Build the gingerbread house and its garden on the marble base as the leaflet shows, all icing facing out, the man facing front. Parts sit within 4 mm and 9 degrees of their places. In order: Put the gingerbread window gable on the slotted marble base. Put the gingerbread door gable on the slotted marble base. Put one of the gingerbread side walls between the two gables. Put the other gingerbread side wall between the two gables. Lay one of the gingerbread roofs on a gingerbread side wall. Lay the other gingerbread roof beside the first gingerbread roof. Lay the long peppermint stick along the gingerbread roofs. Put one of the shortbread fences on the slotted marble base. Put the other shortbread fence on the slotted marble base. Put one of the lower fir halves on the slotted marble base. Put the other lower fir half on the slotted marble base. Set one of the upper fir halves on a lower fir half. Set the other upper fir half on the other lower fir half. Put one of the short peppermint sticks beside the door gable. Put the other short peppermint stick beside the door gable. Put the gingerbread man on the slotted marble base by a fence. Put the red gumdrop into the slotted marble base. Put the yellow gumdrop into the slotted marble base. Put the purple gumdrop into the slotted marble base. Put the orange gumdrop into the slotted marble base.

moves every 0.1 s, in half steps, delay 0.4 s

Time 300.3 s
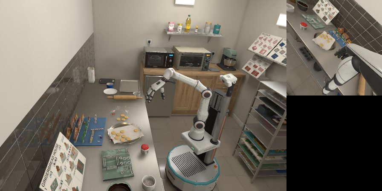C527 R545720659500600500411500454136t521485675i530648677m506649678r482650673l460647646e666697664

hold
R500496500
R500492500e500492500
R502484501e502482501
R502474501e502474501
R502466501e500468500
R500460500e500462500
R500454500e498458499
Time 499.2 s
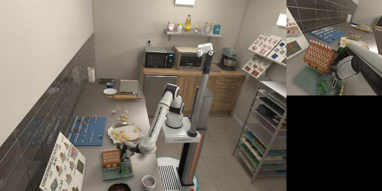C527 R479759496458590486464497593000t522552676i523578678m509564590r486560580l469560572e559645552

R500498504
hold
hold
hold
Rt500505499i501495499
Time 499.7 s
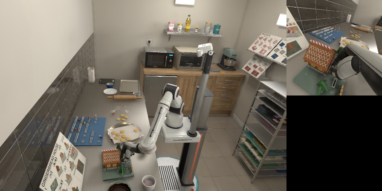C527 R479759496458590486464497593000t522552676i523578678m509564590r486560580l469560572e559645552

Rt501500500i500499500
Rt500499500i500501500
Rt500498500i500502500
Rt500498500
Rt500497500i500503500
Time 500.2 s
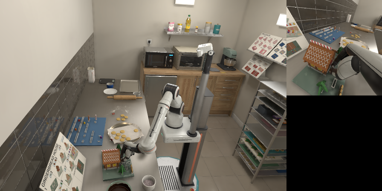C527 R479758496458590486464497593000t522551676i523579679m509564590r486560580l469560572e559645552

Ri499503500
Rt500499500i499505500m500498504r500500504l501498504
Rt500501500m500496506r500498505l500498504
Rt500501500m500499510r500496506l501497508
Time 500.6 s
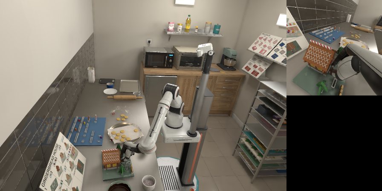C527 R479759496458590486464497593002t522549677i523580679m509564590r486560580l469560572e559645552

Rm500500507r500498507l500499505
R502498501m500500505r500499506l500500505
R506488500m500500503r500500506l500500502
R516472504m500500503r500500503l500500502
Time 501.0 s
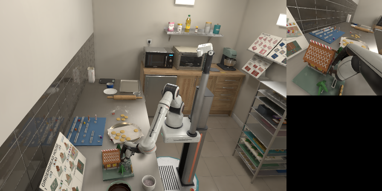C527 R479759496458590486464497593003t522548677i522584679m509561595r486559584l469558576e559645552

R522452509m500500503r500500503l501500502
R525440512500502500500m499500503l501500502
R520442521502506501500m499501503
R506454533502508501500l500499501
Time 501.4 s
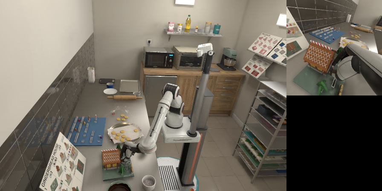C527 R480757496458590486464497593004t521548677i522585679m509561601r486557592l469557582e560645552

R486468552500508500500m500501501l500499501
R465478577500510500500
R454486594500512500500
R451488597500512500500
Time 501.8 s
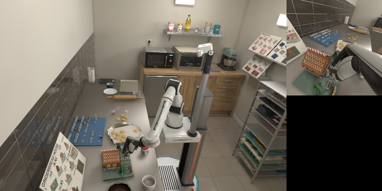C527 R484746499457590488466497594004t521548677i522585679m509561605r486557594l470557584e564639558

R451490597500512500500
R448492598502512501500
R448496598502512501500
R448496598502514501500
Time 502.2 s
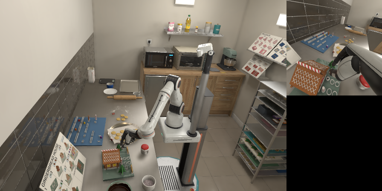C527 R476741516457590490473498596004t521548677i522585679m509562606r486557594l470556584e563633566

R449496596501512503500
R447494595501512503500
R446496597502512501500
R445498599502512501500
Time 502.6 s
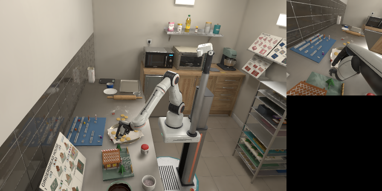C527 R465740537456590494481498598004t521548677i522585679m509562606r486557594l470556584e560630575

R446498597501512503500
R446498597501512503500
R447500595501512503500
R444500598501512503500
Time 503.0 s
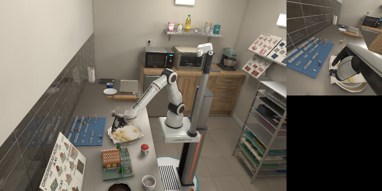C527 R453740558456590497489498599004t521548677i522585679m509562606r486557594l470556584e556629582

R445502594502510501500
R445504594502510501500
R442506595501510503500
R443508594501512503500
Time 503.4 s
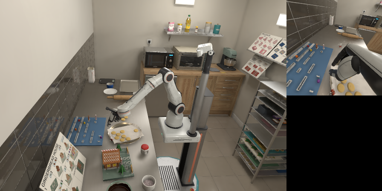C527 R441740579456590501498498600004t521548677i522585679m509562606r486557594l470556584e551629587

R441510593501512503500
R439514592501510503500
R438518591501510503500
R438524585501510503500
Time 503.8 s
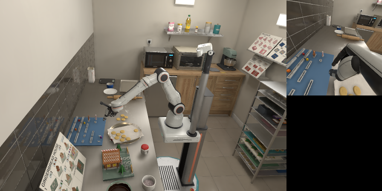C527 R428741600456590504505498600004t521548677i522585679m509562606r486557594l470556584e544632592

R442526574501508503500t500498500i500501499
R454526557501506503500
R471518534
R488508513
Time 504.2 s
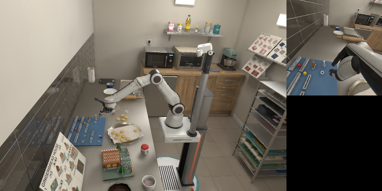C527 R415745620456590507513498599004t521548677i522585679m509562606r486557594l470556584e533638597

hold
R501498498
hold
hold
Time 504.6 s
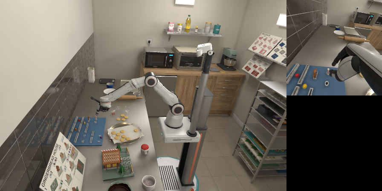C527 R406750631456590509516498599006t521546677i522585678m509562606r486557594l470556584e524645601

hold
R503498499
hold
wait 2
R492518503500498500500
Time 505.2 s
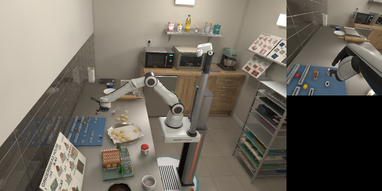C527 R406750630456589509516498599006t521546677i522585678m509562606r486557594l470556584e524645601

R484536507500494500500
R483542506
R485534505
R492518503
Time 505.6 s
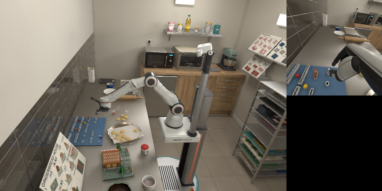C527 R406750630456589509516498599006t521546677i522585678m509562606r486557594l470556584e524645601

R497504501
hold
Rt500503500i500499501
Rt500505500i500497501
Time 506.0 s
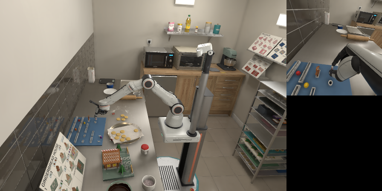C527 R402759631456589508514498599006t521546677i522585678m509562606r486557594l470556584e519651601

Rt500505500i500496500
Rt500505500i500494500
Rt500504500i501494500
Rt500504500i501495500
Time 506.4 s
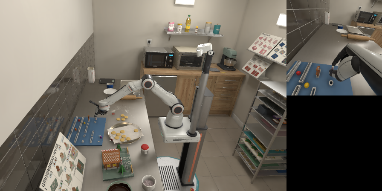C527 R402759631456589508514498599005t521547677i522585678m509562606r486557594l470556584e518651601

Rt500502499i501497499m500500499
Rt501506497i501494497m500500497r499501497l501500498
Rt501510496i501490496m500499495r500500496l501501496
Rr500500496
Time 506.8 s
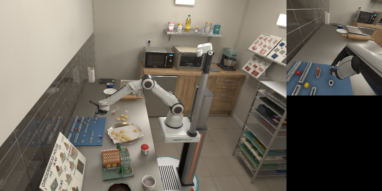C527 R402759631455589508514498599000t522552677i523580679m509562606r486557594l470556584e518651601

R502494501i501491497m500500495r500500496l501501496
R502478501m500500495r500500496l501501497
R505460498r500500496l501501497
R519454480m500500496r500501496l500501497
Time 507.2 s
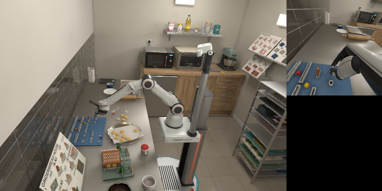C527 R402759631456589508514498599000t522553676i523579678m509562602r486557591l470556582e518651601

R536458458500498500500m500500496r500501496l500500497
R551474438m500500496r499501496l500501497
R562490426500498500500m500500496r499501496l500501497
R566496421500498500500m500501496
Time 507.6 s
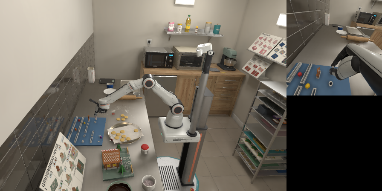C527 R402754630455589508514498599000t522553676i523579678m509562597r486557586l470557578e520649601

R569494420500498500500
R569494418501498498500m500501497r500502499l500501499
R569494420499498497500
R568494422498498499500
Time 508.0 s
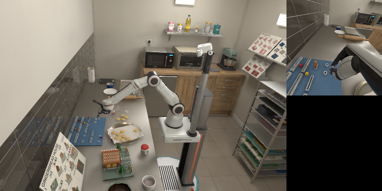C527 R416749614454589508512497599000t522553676i523579678m509563592r486558581l469559573e531640595

R568494422498496499500r499502499
R571492421
R568492422499498497500
R569492418
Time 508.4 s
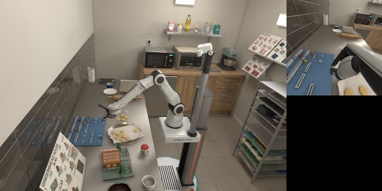C527 R428748598454589507510497599000t522553676i523579678m509564589r486560580l469560573e537636591

R571492419499498497500
R571492421
R568494422499498497500
R565494418499496497500
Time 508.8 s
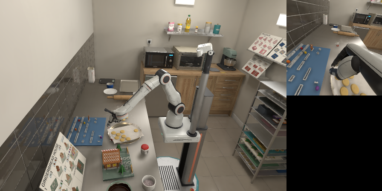C527 R443746581454589506508497600000t522553676i523579678m509564589r485561579l469560572e546632586

R563494418
R561496417498498499500
R559500416498498499500
R555502410
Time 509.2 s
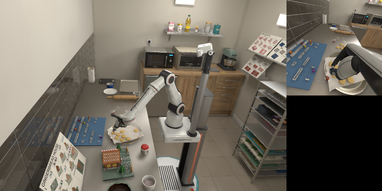C527 R458745563454589506507497600000t522553676i523579678m509564589r485561579l469560572e553631581

R550504408499498497500
R540508406498496499500
R532514405
R519522400
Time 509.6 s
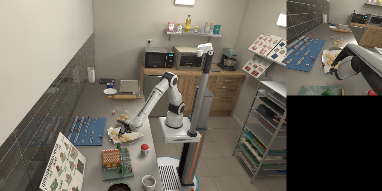C527 R471744544454589505505497600000t522553676i523579678m509564589r485561579l469560572e557631574

R502526404
R488528422
R482524448498496499500
R489514474
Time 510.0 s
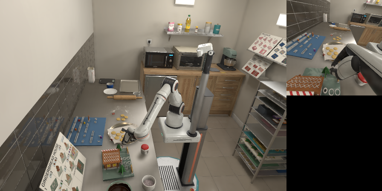C527 R479746523454589505504497600000t522553676i523579678m509564589r485561579l469560572e558637563

hold
hold
hold
R499502502501500498500
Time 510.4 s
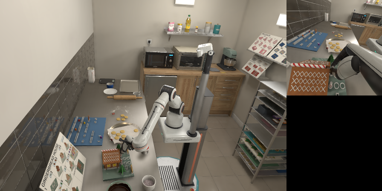C527 R477752508454589505504496600000t522553676i523579678m509564589r485561579l469560572e554648551

R497506501503498497500
R499510502
R501514503502500501500
R501516503
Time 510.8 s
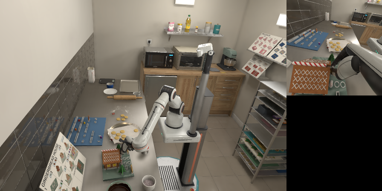C527 R477752508454589504503497600000t522553676i523579678m509564589r485561579l469560572e554648551

R501516503
R501510503
hold
hold
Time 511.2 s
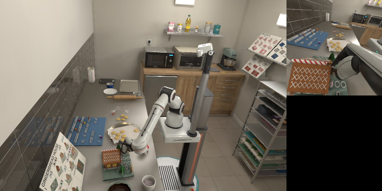C527 R476755508455589506502495600000t522553676i523579678m509564589r485561579l469560572e553650549

hold
hold
hold
hold
R503498503
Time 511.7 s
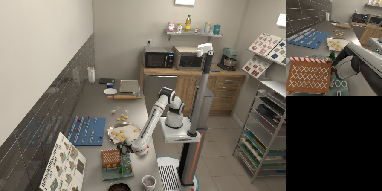C527 R476757508455589506502495600000t522553676i523579678m509564589r485561579l469560572e553651549

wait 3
Rt501505499i501496499
Rt501500500i500499500
Rt500499500i500501500
Rt500498500i500501500
Rt500498500i500502500
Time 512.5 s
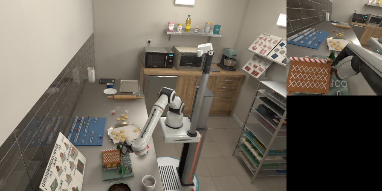C527 R476757508455589506502495600000t522553676i523579678m509564589r485561579l469560572e553651549

Rt500498500i500503500
hold
Ri499503500m500499506r500497504l501497503
Rr501496505l500498504
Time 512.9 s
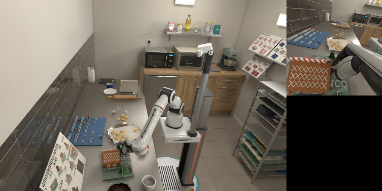C527 R476757508455589506502495600000t522551676i523581678m509564589r485561579l469560572e553651549

Rt500499500i499502500m500499511r500497509l501497508
R506488502m500499508r500499505l501499504
R514470501m500501506r500500503
R525452503m500500503r500500503l500500502
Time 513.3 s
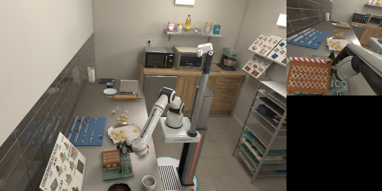C527 R476757508455589506502495600003t522549676i523583678m509563590r485560580l469559573e553651549

R529442507m500500503
R520446519501498498500m500500503r500500503l500500502
R500460532501492496500m499500503r500500503l501500502
R475472552501484492500r500500503l501500502
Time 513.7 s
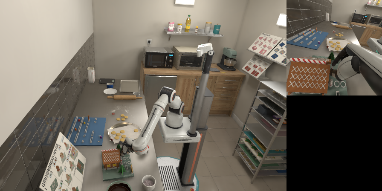C527 R478753508455589505502495600004t522548676i522585678m509562601r486557588l469557579e555648551

R451482575503474488500l501500502
R437490587503468486500l500499502
R432494589504466484500
R434496585503468486500
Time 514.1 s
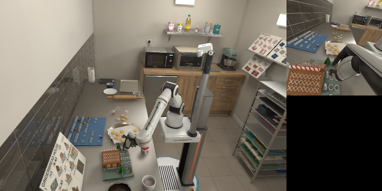C527 R481744511456590504499495600004t522548676i522585678m509562604r486557591l469556582e558642556

R431498587505468487500l501500500
R431500587507468488500
R430500584507468488500
R429500586508468490500
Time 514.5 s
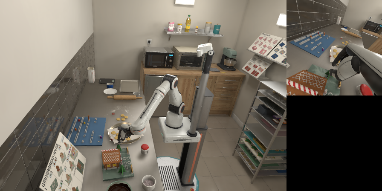C527 R469742528466594497476494597004t522548676i522585678m508562605r486557594l469556584e558633570

R431500582508468490500
R430502584510468491500
R425504584510468491500
R429504581511468494500
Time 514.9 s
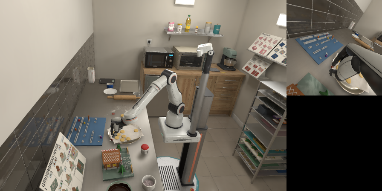C527 R454743546478597494452495587004t522548676i522585678m508562605r486557594l470556584e555629581

R429504581511468494500
R431502582510468496500
R431504580512468496500
R429504581514468497500
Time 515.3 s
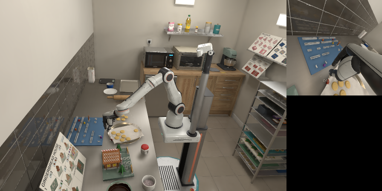C527 R439744564489599496431495572004t522548676i522585678m508562605r486557594l470556584e551629589

R426504582514468497500
R431504580513468499500
R432504578513468499500
R432504578513468501500
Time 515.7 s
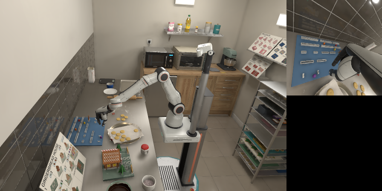C527 R424745582496600503415495553004t522548676i522585678m508562605r486557594l470556584e543631594

R426504582513468501500
R429506579513470501500
R432506578514470503500
R438506570513472505500t500499500
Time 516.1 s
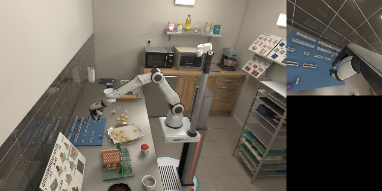C527 R409747600498599512405494529004t522548676i522585678m508562605r486557594l470556584e534637600

R450504555509480504500
R467502534505488504500
R485500516
hold
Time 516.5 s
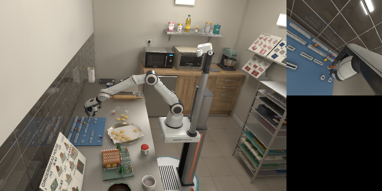C527 R393748618496597522400494505004t522548676i522585678m508562605r486557594l470556584e524645608

R502498501
hold
R500508500500500500500
R501524498
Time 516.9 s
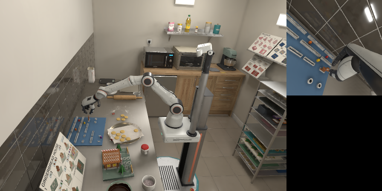C527 R385749626492596526400493494005t522547676i522585678m508562605r486557594l470556584e519650611

R503538499
R503536499
R502526501
R503512499
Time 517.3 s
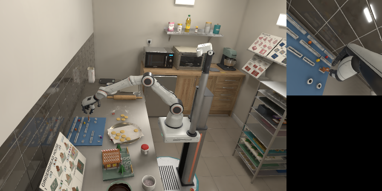C527 R385751626492596526400493494005t522547676i522585678m508562605r486557594l470556584e518651611

hold
hold
Rt500504500i501495500
hold
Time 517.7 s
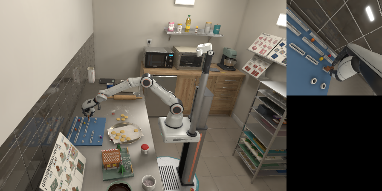C527 R385757626492596526400493494005t522547676i522585678m508562605r486557594l470556584e517653611

Rt500504500i501494500
Rt499504500i500494500
R502498501i500495500
Rt500504500i501494499
